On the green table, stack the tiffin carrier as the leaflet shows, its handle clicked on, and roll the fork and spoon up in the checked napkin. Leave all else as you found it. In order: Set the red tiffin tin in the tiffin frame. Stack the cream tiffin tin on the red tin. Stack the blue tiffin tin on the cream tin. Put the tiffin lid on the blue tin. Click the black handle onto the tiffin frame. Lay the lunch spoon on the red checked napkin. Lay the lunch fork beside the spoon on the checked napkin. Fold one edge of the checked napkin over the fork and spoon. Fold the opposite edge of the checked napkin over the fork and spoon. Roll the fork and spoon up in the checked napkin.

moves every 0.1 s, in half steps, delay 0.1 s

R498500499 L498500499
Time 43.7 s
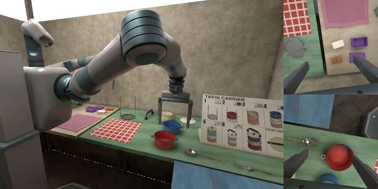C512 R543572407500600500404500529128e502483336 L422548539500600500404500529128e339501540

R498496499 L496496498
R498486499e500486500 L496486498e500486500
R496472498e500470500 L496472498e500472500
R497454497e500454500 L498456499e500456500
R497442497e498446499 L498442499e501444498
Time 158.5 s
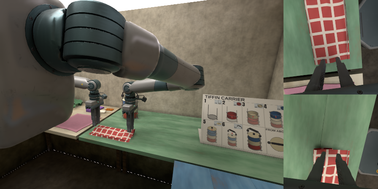C512 R485597439500600500470500405029e554510394 L426597457500600500471500404030e342514456

R501552506 L500550504
R500538500 L500536500
L499520498
R499510498
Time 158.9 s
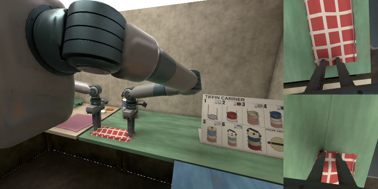C512 R486606441500600500471500404029e552515394 L426606459500600500471500404030e344518455

hold
hold
hold
hold
R500506500500500500490 L500506500500500500490
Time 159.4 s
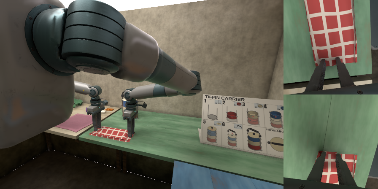C512 R486606441500600500471500404029e552515394 L426606459500600500471500404030e344519455

R500506500500500500490 L500506500500500500490
R500506500500500500490 L498506501500500500490
R501506502500500500490 L498506501498498501490
R501506502500500500490 L498506501498498501495
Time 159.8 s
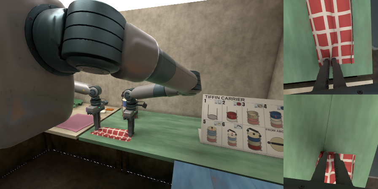C512 R486606441500600500471500404019e552515394 L426606460500600501471501404009e344519455

L498506501498500501495
hold
L497506499501500502500
R501506497500500500495
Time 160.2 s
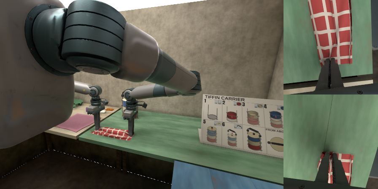C512 R486606442500600500471500404009e552516394 L426606460500600500471500404003e344519455

R501506497500500500495
hold
L497506499500500500500
hold
hold
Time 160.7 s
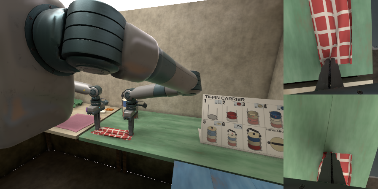C512 R486606442499600501471500404002e552516394 L426606460500600500471500404003e344519455

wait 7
R500492500504500498500 L500492500504500500500
R499478503511500495500e505482502 L503478501512500497500
R503464510522500491500e511476499 L504464509523500493500
R503454514534500488500e515476495 L506454513535500490500e481476503
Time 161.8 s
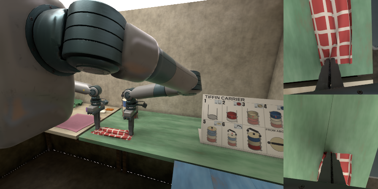C512 R486605442500600503471502404002e553515394 L426605460501600502471502404003e343518455

R504452518543500488500e516486488 L507452519543500488500
R505452524547500486500e514490488 L509452522547500486500
R506458526547500486500e511498490 L508458525547500486500
R507462528548500485500 L507462528548500485500
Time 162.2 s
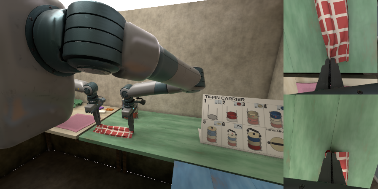C512 R487598445507597524472525407002e555512392 L427598463507597524472525407002e340515455

R509466527548500485500 L509466527548500485500
R508470525548500485500 L508470525548500485500
R507482519548500485500 L507482519548500485500
R503496512545500487500 L504496509545500487500e518512500
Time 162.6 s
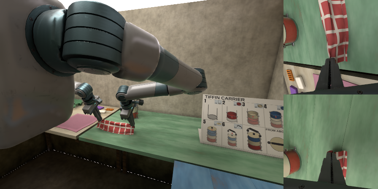C512 R488591450515586549476552418002e556514391 L429591468515586550475552418002e338517454

R498512496533500490500 L504512494535500490500e555454526
R496524487522500494500 L503524483521500492500e602390548
R494532478512500497500 L498532477e645352551
R492536470 L488536475504500500500e678342540
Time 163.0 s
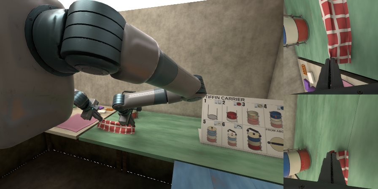C512 R488591451520573565479568430002e555521389 L430592469520573566479569430002e345513457

R487532460504500500500 L478532464e684374517
R483532444 L472530451500496504500e648430501
R481530434498500501500 L472528438e591488495
R478530433496500500500 L475528435494496505500
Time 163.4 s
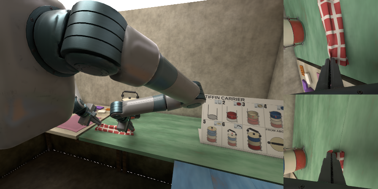C512 R487598445520570568480571433002e553528387 L428598463522570568479571433002e373492462

R481530443492500502500 L480530441491498504500
R484528454492500502500 L486528453
R491518473 L490520471494500501500
hold
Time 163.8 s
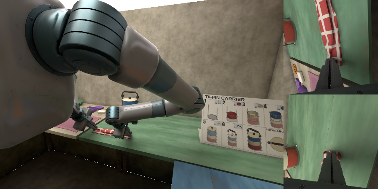C512 R483602435520573566479569430002e552533385 L425602453519573566479568430002e378496461

hold
L499502498
hold
hold
hold
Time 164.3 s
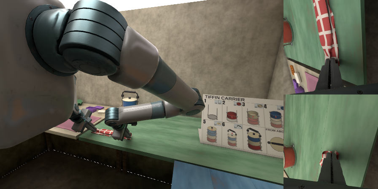C512 R483604433519574565479568430002e552534384 L424603451519574565479567429002e378497461

hold
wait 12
R499502498500500500514 L499500498500500500513
hold
hold
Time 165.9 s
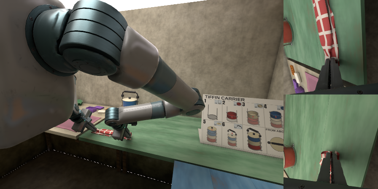C512 R483603434519573565479568430015e552534385 L424603451519574565479567429007e378497461

hold
R499500494496500502500 L498498496498500501500
R499492485492500502500e505484506 L493492490494500501500e479490503
R499480476485500505500 L487480482487500504500e456480506
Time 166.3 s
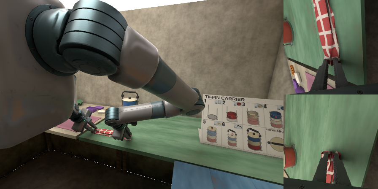C512 R483603434519574565479568429015e552533384 L424603451519574564479567429015e378497461

R498466470477500507500 L481468474477500507500e431460509
R498458465467500510500 L479458470467500510500e420444506
R501454466461500510500 L480454472461500510500
R502456472461500510500 L484456477461500510500e417434498
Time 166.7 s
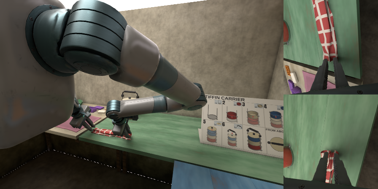C512 R483599429516581556477558422016e554527386 L421599448516582556477558422015e369492462

R500464478467500510500 L489464481469500509500e430450499
R499476485477500507500 L491476487478500506500e449478496
R500488491
hold
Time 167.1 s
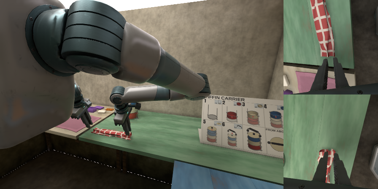C512 R483593426512591540474542413016e558518387 L419593445512591540474542413015e357482462

hold
hold
hold
hold
R503490492496500502540 L493490495494500501540e474498497
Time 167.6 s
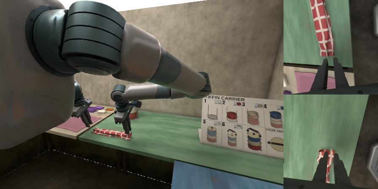C512 R483592425511592537474538411016e558517387 L419591445511592537474539412015e356482462

R509478482490500503540 L484478490488500503540e451496495
R518454469478500506540 L466454485477500507540e413482487
R526436458469500509540 L453436481469500509540e405452480
R533422450461500512540 L444422476463500511540e403428474
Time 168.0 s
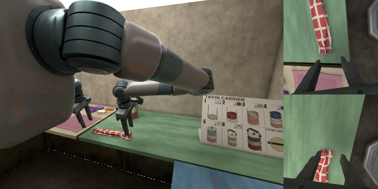C512 R485587422509595530473531409070e560513386 L416587443508595530473531409073e349481461

R532418447460500513540 L445418474461500510540e418414469
R526430454468500511532 L456430475467500510500e442428473
R517450467475500508500 L469450482474500506500e458448478
R511472481 L481472489
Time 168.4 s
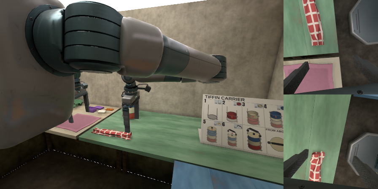C512 R490574414502600510472510405128e568500380 L407574439503600510471510405128e335469456

R505488491
hold
hold
hold
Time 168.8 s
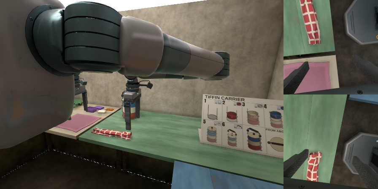C512 R491572413501600505472505404128e569497379 L405572439502600505471505404128e332465454

hold
hold
hold
hold
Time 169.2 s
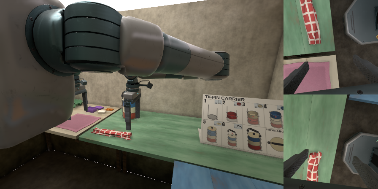C512 R491572413501600505472505404128e569497379 L405572439502600505471505404128e332465454

hold
hold
hold
hold
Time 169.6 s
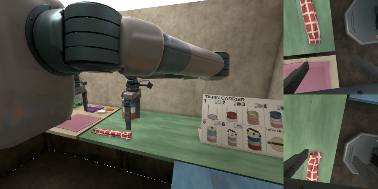C512 R491572413501600505472505404128e569497379 L405572439502600505471505404128e332465454

done
